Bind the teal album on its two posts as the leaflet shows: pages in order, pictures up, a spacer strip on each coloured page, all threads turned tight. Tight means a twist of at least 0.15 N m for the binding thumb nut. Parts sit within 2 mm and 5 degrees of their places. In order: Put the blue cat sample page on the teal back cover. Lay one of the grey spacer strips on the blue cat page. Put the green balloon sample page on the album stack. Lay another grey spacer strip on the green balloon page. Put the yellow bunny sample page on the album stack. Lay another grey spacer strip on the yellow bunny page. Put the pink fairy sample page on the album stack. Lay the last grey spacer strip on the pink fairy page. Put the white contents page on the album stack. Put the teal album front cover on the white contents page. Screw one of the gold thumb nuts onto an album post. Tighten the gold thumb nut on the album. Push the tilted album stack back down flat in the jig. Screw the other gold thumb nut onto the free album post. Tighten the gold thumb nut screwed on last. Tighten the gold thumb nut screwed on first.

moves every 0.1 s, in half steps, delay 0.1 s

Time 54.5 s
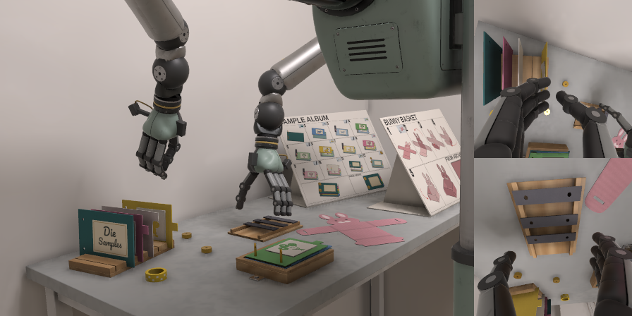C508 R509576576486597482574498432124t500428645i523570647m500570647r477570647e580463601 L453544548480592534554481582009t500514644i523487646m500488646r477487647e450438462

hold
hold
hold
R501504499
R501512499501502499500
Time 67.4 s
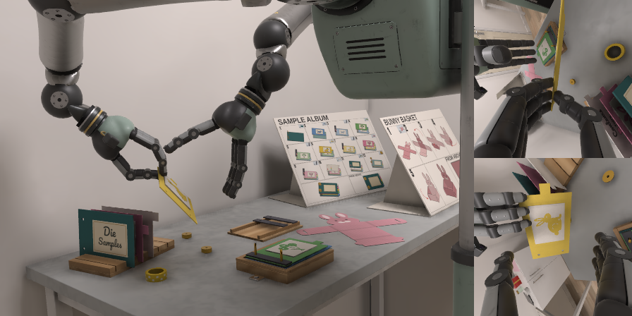C508 R479539506438577482574564521126t500424645i523574646m500574647r477574646e547451584 L457540515575563520438578489000t500508644i523494646m500494646r477494646e440464437

L524478499
L515484505
L507494502
hold
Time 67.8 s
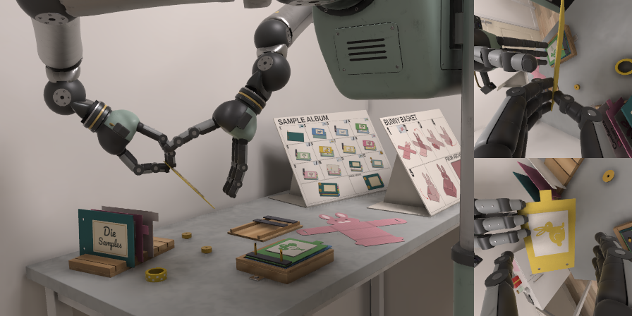C508 R480539506438577482574564521126t500424645i523574646m500574647r477574646e547451584 L461537514576562521441579483000t500508644i523494646m500494646r477494646e439464434

hold
hold
hold
hold
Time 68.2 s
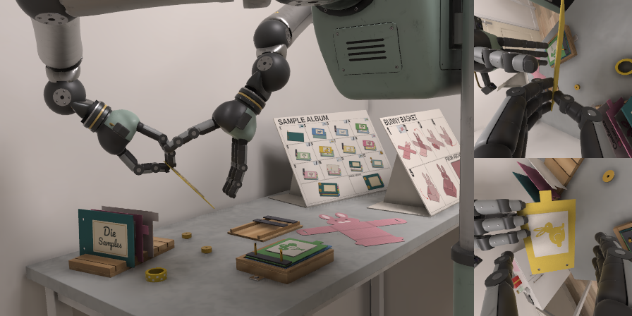C508 R479539506438577482574564521126t500424645i523574646m500574647r477574646e547451584 L461537514576562521441579483000t500508644i523494646m500494646r477494646e439464434

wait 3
L506498500
hold
R504498502
hold
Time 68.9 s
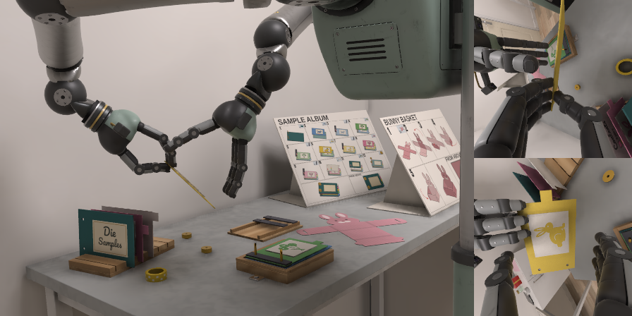C508 R479539506438577482574564521126t500424645i523574646m500574647r477574646e547451584 L461537514576562521441579483000t500508644i523494646m500494646r477494646e439464434

hold
R492512494498500507500t500503500i500496500m500497500r500496500e500520503
R481526491497500514500t500507500i500492500m500493500r500492500e504546507
R481530491497500517500t500510500i500490500m500490500r500490500e505552509 L503500500
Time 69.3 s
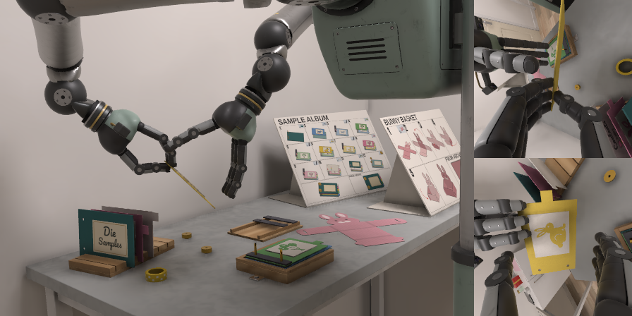C508 R478541505436574482572567520126t500426646i523571647m500572647r477572647e547456584 L461537514576562521441579483000t500508644i523494646m500494646r477494646e439464434

R483524494497500514500t500510499i500489500m500490500r500490500e508546509
R492514497498500510500t500509499i500490500m500490500r500490500
R499506499t500507499i500489500m500489500r500489500
Rt500506500i500495500m500490500r500490500
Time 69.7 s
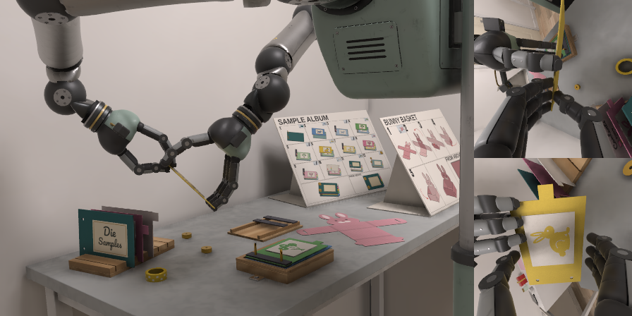C508 R474545504430569481566573519106t500437645i523560647m500561647r477561647e548462585 L461537514576562521441579483000t500508644i523494646m500494646r477494646e439464434

R501498499t500498500i500495500m500496500r500495500
Ri500499500m500501500r500500501
Rt500504501i500497500m500500501r500499500
Rt500509502i500495501m500497501r500496501
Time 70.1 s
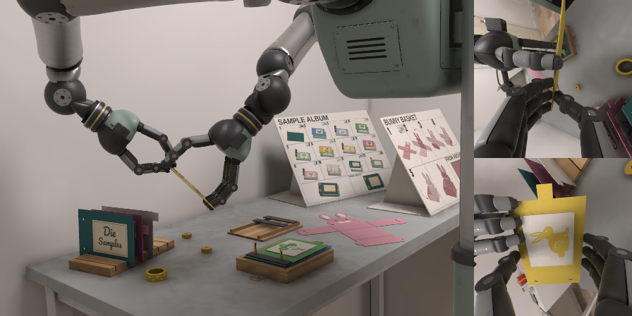C508 R474546504429568481565573519102t500436645i523555646m500555647r477555647e548463585 L461537514576562521441579483000t500508644i523494646m500494646r477494646e439464434

Rt500509502m500496500r500495500
Rt500511501i500491501m500492500r500492500
Rr500491500
Ri500491500r500492500 Lt500490495i500506498m500506497r500506498
R503498500m500494500 Lt500496498i500502499m500502499r500502499
Lt500501500i500499500m500499500r500499500
hold
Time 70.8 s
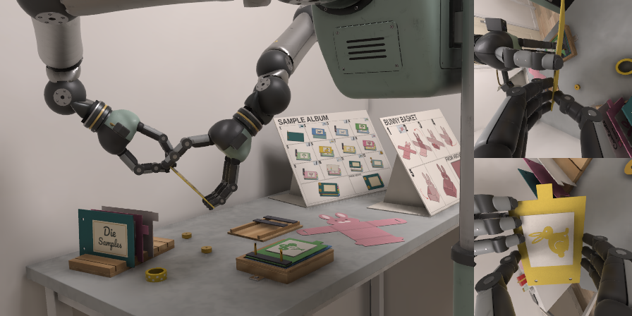C508 R474546504429568481565573519098t500438645i523553647m500553647r477553646e548463585 L461537514576562521441579483000t500510644i523493646m500493646r477493646e439464434

L503498500t500501500i500499500m500499500r500499500
L494490497t500501500m500499500r500499500
R506498500500502500500 L485482495501502501500t500503500i500497500m500497500r500497500
R514502503497506494500 L470476495512510510500t500503500
R527508505496510487500 L465478497523520522500t500502500i500497499
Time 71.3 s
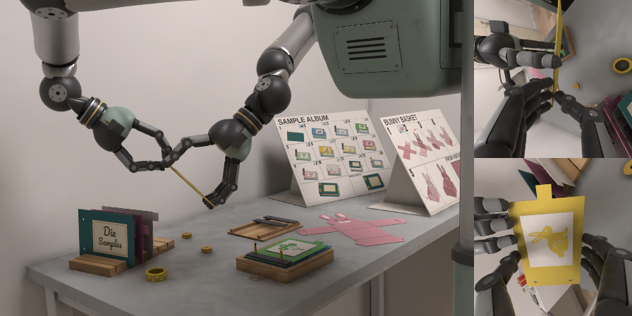C508 R475546504430569481567572517098t500438645i523553646m500553647r477553646e548463585 L457534514575563521438577488004t500512644i523490646m500490646r477490646e439460435

R549516512492522474500 L474488502534530534500i500497500m500498500r500498500
R572524518489534461500 L487502507541538541500t500501500m500498500r500498500
R587530526486542453500e481480488 L491508508542542545500m500498500
R597536530488548449500e482480484 L491508511542544545500t500502500
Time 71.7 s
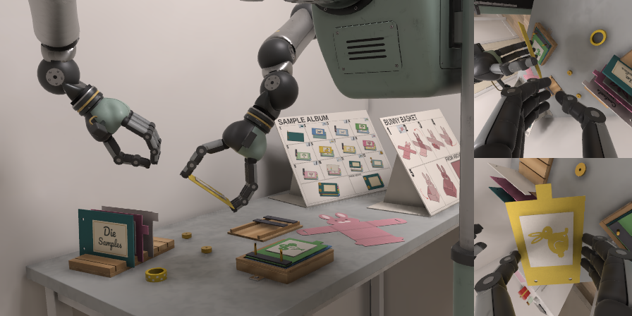C508 R489551508447584489585553494098t500438645i523553646m500553647r477553646e545460583 L452534515560577523420554527007t500513644i523488646m500488646r477488646e439454431

R604538532491554446500e478484482 L491508514538548547500r500499500
R604538532496558446500 L491510511532550546500
R604540532502558449500 L492508512528552548500
R598542529506556451500 L493510510527550546500
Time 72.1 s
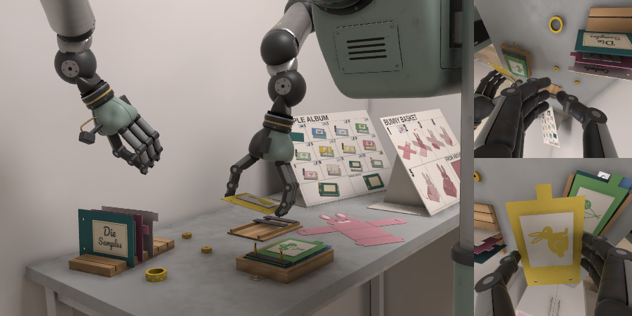C508 R512561515480598499587518454098t500438645i523553646m500553647r477553646e541459580 L449537517540588526427514567010t500515644i523488646m500487646r477487646e440449429

R583548524506546459500 L492508512524552546500
R563556518504536469500 L491510511518556549500t500500501
R535546508503520483500 L492508512514556550500
R515532505502506493500 L494508511512556549500e506474519
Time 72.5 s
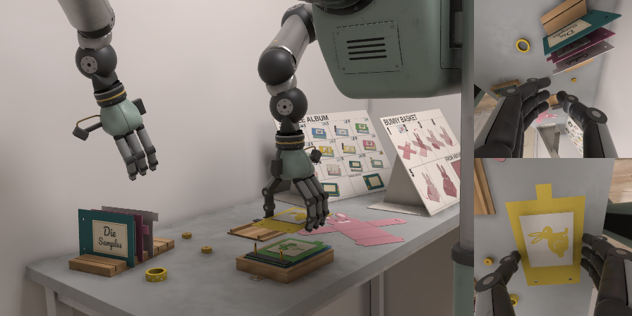C508 R525571519503600504574501433098t500438645i523553646m500553647r477553646e540465578 L446539520521594528457484589010t500515645i523488646m500487646r477487646e440446429

R506516500 L493510510507556548500e508472526
L493510510504558548500
L493510510498558548500
L492510512494556546500e507492543
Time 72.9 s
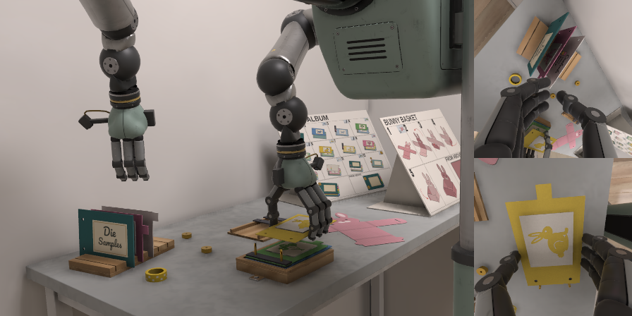C508 R526574519504600505574500432098t500438645i523553646m500553647r477553646e539469578 L443542522498596529507472596010t500515645i523488646m500487646r477487646e442440433

Ri500494500m500496500 L492508512493552545500e504504537
R503500500 L496508507493544537500
L498506504495530527500
L500502503497518517500
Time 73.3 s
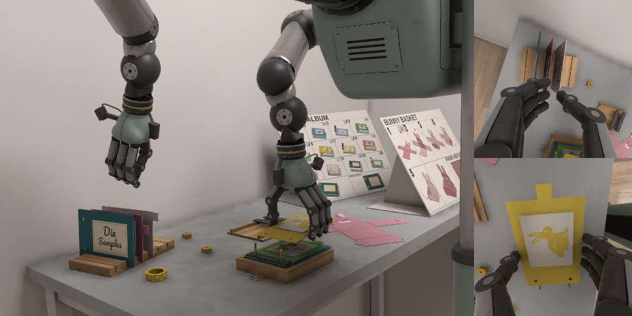C508 R526574519504600505574500432098t500438645i523553646m500553647r477553646e539469577 L441544525479594528548485586010t500515645i523488646m500487646r477487646e443439440

L501500501500508508500
hold
hold
hold
hold
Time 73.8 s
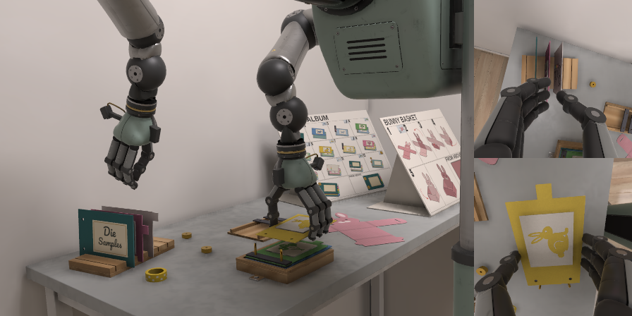C508 R526574519504600505574500432098t500438645i523553646m500553647r477553646e539469578 L441545525475592529554488584010t500515645i523488646m500487646r477487646e443439442

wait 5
R495500491
R485502481
R481502474
R481502474
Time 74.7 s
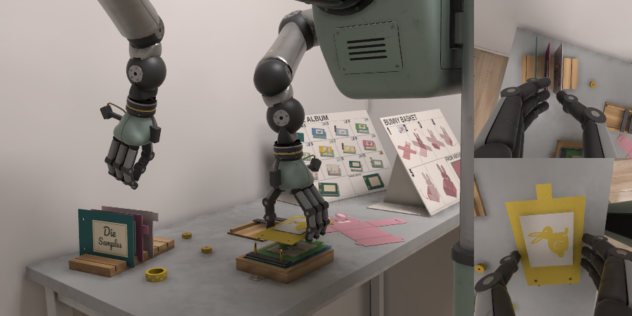C508 R524574517504600505574500432098t500438645i523553646m500553647r477553646e538469576 L441545525475592529554488584010t500515645i523488646m500487646r477487646e443439442

R484500480
R489500485
R496502493
R501504499
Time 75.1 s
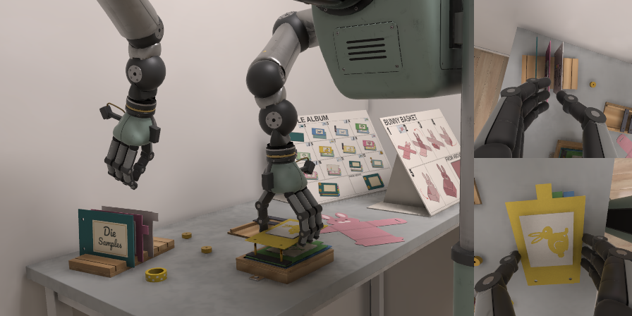C508 R520575513505600505574500432098t500438645i523553646m500553647r477553646e534471571 L441545525475592529554488584010t500515645i523488646m500487646r477487646e443439442

hold
hold
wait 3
R503500500501500501500
hold
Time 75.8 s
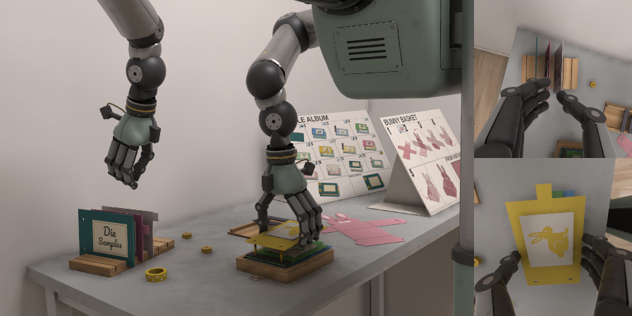C508 R520575513504600505574500432098t500438645i523553646m500553647r477553646e534471571 L441545525475592529554488584010t500515645i523488646m500487646r477487646e443439442

R501502499
R501504499
R503504500
R503504500
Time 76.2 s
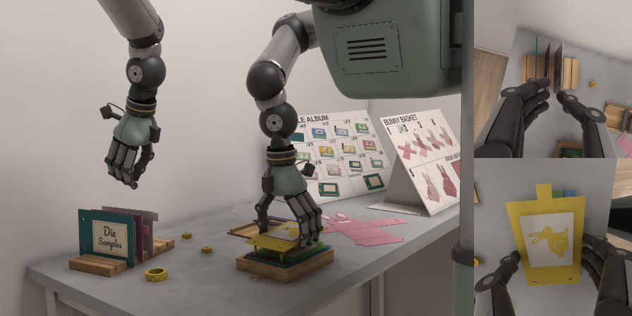C508 R520576513504600505574501432098t500438645i523553646m500553647r477553646e534472571 L441545525475592529554488584010t500515645i523488646m500487646r477487646e443439442

R503506500
R503506500
R503510500
R503514500
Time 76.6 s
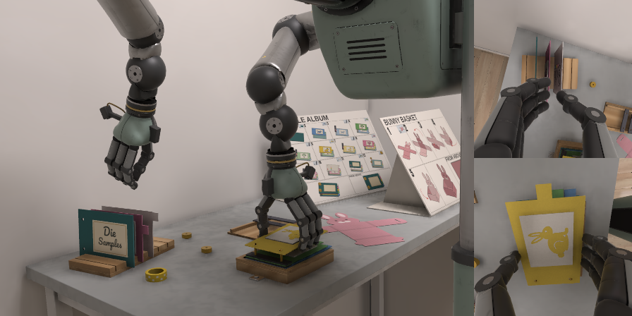C508 R520578513504600505574501432098t500438645i523553646m500553647r477553646e534473571 L441545525475592529554488584010t500515645i523488646m500487646r477487646e443439442

R503516500e499506496
R501516499
R501510499
hold
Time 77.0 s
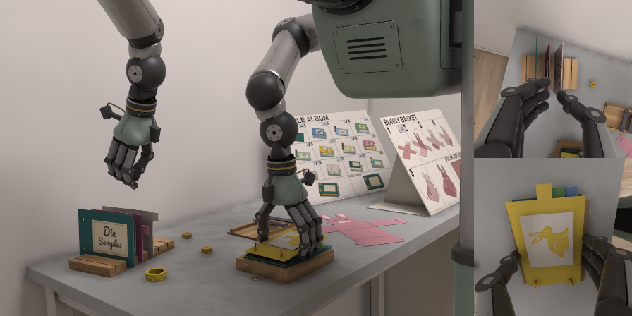C508 R520582513504600505574501432098t500438645i523553646m500553647r477553646e533474570 L441545525475592529554488584010t500515645i523488646m500487646r477487646e443439442

hold
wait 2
R503500500t500506501i500497500m500497500r500497500
R503502500t500499500i500500501m500500501r500500501
Ri500501500m500501500r500501500
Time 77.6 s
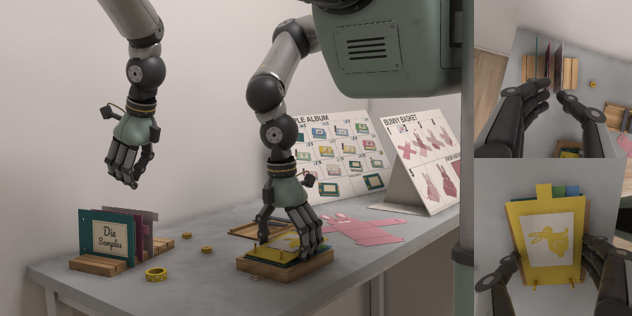C508 R520582513504600505574501432098t500437645i523553646m500553647r477553646e534475570 L441545525475592529554488584010t500515645i523488646m500487646r477487646e443439442

Rm500501500
Rt500499500i500501500m500501500r500501500
R501496499t500499500i500501500m500502500r500501500
R501484499t500495500i500505500m500505500r500505500
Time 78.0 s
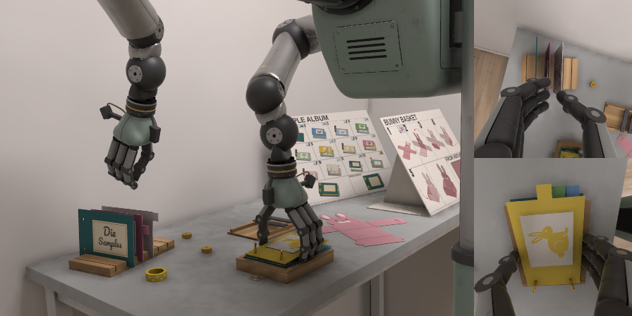C508 R520582513504600505574501432102t500436645i523555646m500555647r477555647e534475570 L441545525475592529554488584010t500515645i523488646m500487646r477487646e443439442

R503470503t500494500i500509500m500509500r500509500
R502450514t500493500i500512500m500511500r500512500
R499438531497500503500t500495500i500511500m500511500r500511500
R498460568494500505500
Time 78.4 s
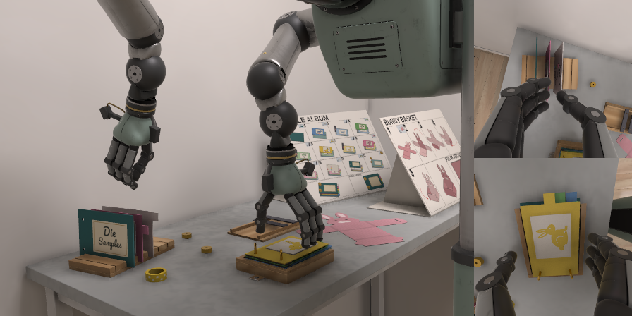C508 R520572516503600504574501432120t500429645i523567647m500567647r477567647e536467574 L441545525475592529554488584010t500515645i523488646m500487646r477487646e443439442

R496492605490502507500t500499500
R497508620488502508500
R496510622487500509500t500501500e619486578
R493510619487500509500
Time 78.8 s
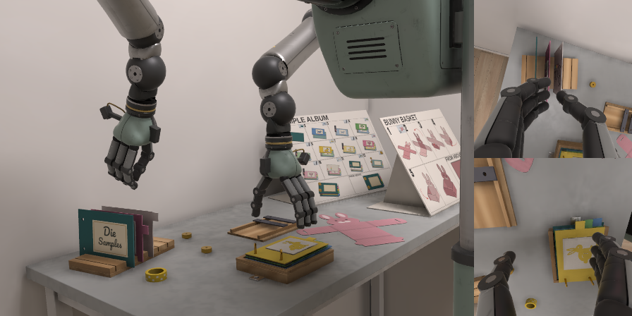C508 R519572537498600497573500432125t500428645i523570646m500570647r477570647e553465589 L441545525475592529554488584010t500515645i523488646m500487646r477487646e443439442

R492510617490502510500
R493510619490502510500
R492510617488500508500
R495510609490500510500
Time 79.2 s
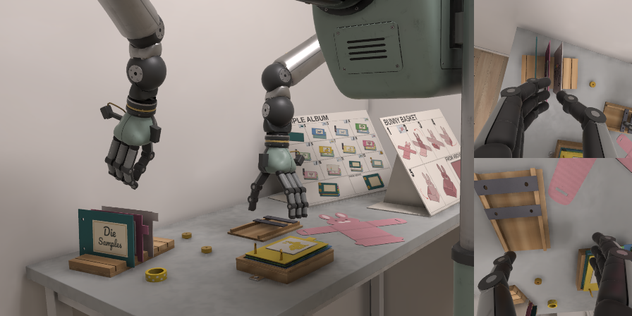C508 R517574567491599487573498432124t500429645i523570646m500570647r477570647e581463601 L441545525475592529554488584010t500515645i523488646m500487646r477487646e443439442

R495508592491502508500
R496504564494502505500e517498503
R497502538497500503500
R500500514
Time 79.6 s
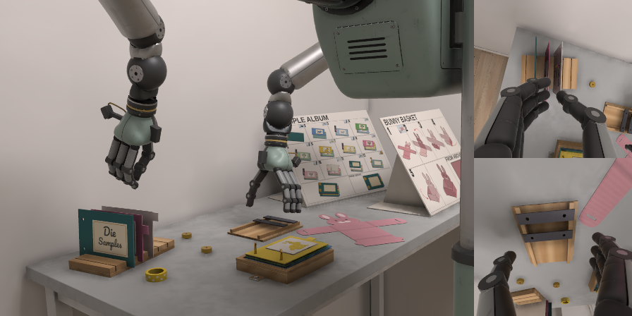C508 R516576582486597482573498431124t500429645i523570646m500570647r477570647e587463602 L441545525475592529554488584010t500515645i523488646m500487646r477487646e443439442

hold
hold
hold
hold
hold
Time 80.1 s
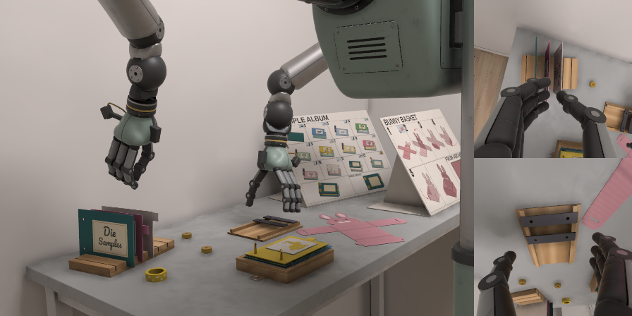C508 R516576583486597482573498431124t500429645i523570646m500570647r477570647e587463602 L441545525475592529554488584010t500515645i523488646m500487646r477487646e443439442

hold
hold
hold
R499498496
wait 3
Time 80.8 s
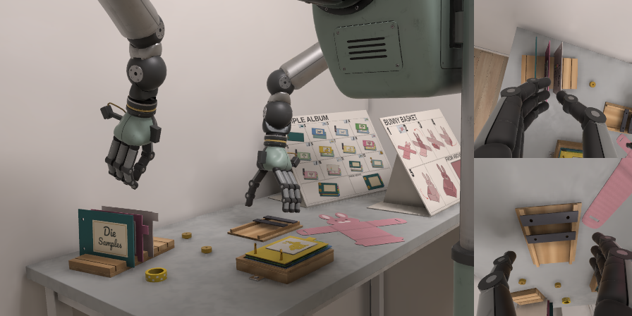C508 R515576582486597482573498431124t500429645i523570646m500570647r477570647e587463602 L441545525475592529554488584010t500515645i523488646m500487646r477487646e443439442

R501504499
R501512499
R500522500
R499532499
R499534499
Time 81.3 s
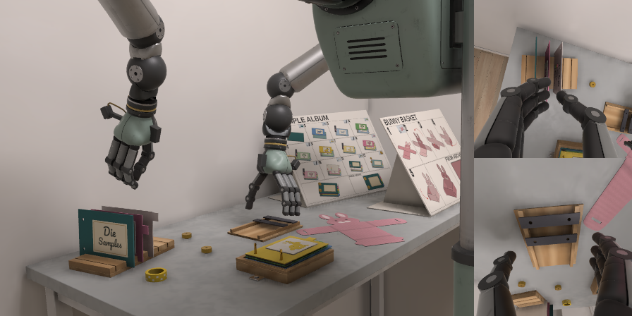C508 R515580583486597482573498431124t500429645i523570646m500570647r477570647e585466602 L441545525475592529554488584010t500515645i523488646m500487646r477487646e443439442

R500528497
R501518499
R503512497
R501506499
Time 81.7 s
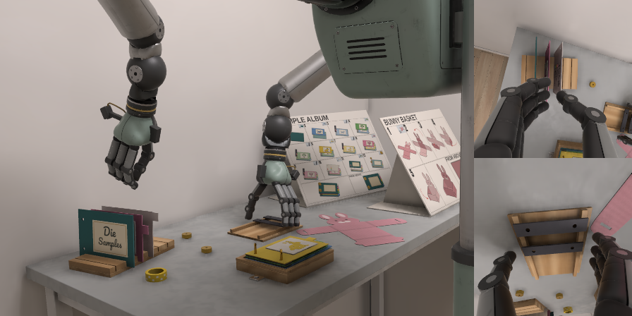C508 R515586583486597482573498431124t500429645i523570646m500570647r477570647e584469601 L441545525475592529554488584010t500515645i523488646m500487646r477487646e443439442

hold
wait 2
Rt500504501i500507498m500495501
Rt500509503i500513495m500488503
hold
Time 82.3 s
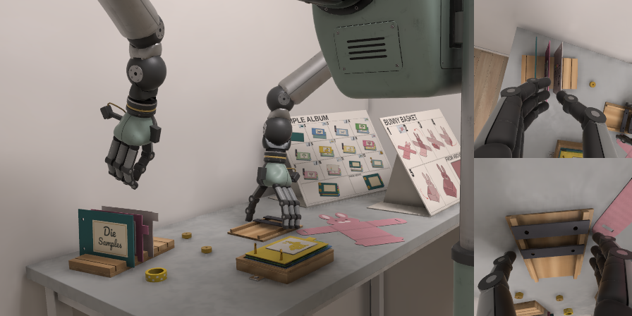C508 R515586583486597482573498431120t500430645i523573646m500568647r477570647e584470601 L441545525475592529554488584010t500515645i523488646m500487646r477487646e443439442

Rt500508502i500511495m500490502
Ri500508497m500493501
Rt500504500i500506497m500495500
Rt500504500i500506497m500495500
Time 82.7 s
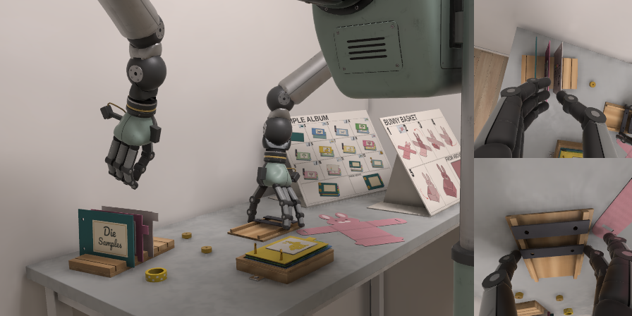C508 R515586583486597482573498431102t500438647i523585641m500557650r477570647e584470601 L441545525475592529554488584010t500515645i523488646m500487646r477487646e443439442

Ri500505497m500495500
Rm500494500
Rt500502499
Rt500501499
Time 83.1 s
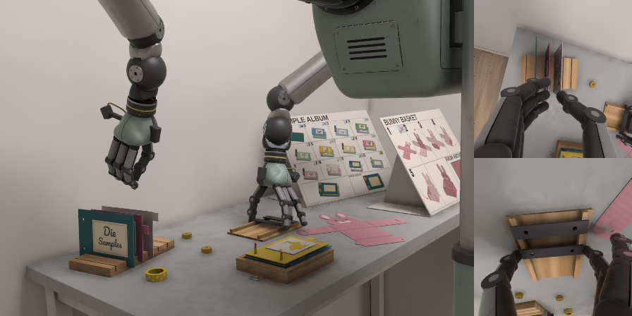C508 R515586583486597482573498431099t500439647i523592637m500555649r477570647e584470601 L441545525475592529554488584010t500515645i523488646m500487646r477487646e443439442

Rt500502499m500495500
R501496499
R501486499m500496500
R501472499
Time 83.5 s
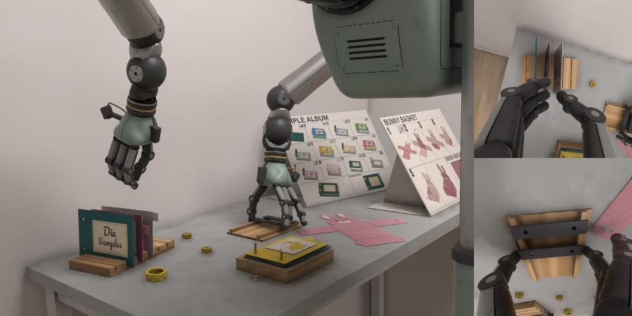C508 R515585583486597482573498431099t500438646i523592637m500555649r477570647e584469601 L441545525475592529554488584010t500515645i523488646m500487646r477487646e443439442

R500450494
R501436483
R497442450e496470501
R496460416
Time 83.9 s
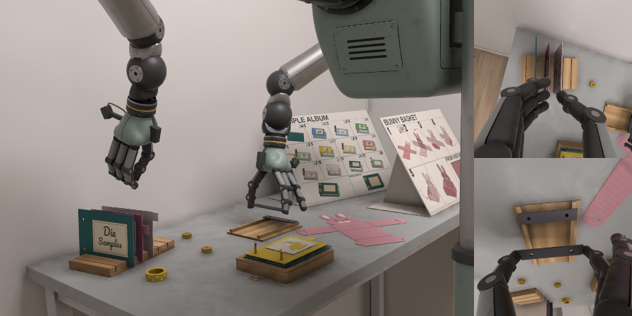C508 R515574578486597482573498431099t500439645i523592637m500555649r477570647e586463602 L441545525475592529554488584010t500515645i523488646m500487646r477487646e443439442

R494474396
R494484388501498499500
R494488385
R494488385e431502479 L501500499499500499500
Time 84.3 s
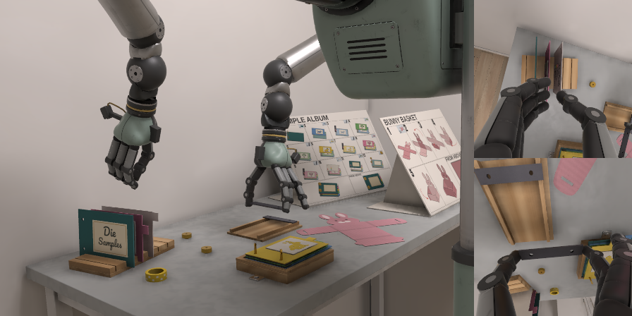C508 R513570554487598483573498432099t500439645i523592637m500555649r477570647e578463600 L441545525475592529554488584010t500515645i523488646m500487646r477487646e443439442

R494488385e427504475 L501506499493500496500
R494488388501500499500 L500514500488498492500
R494488388 L499526501478498488500
R494488388 L499534501469498485500
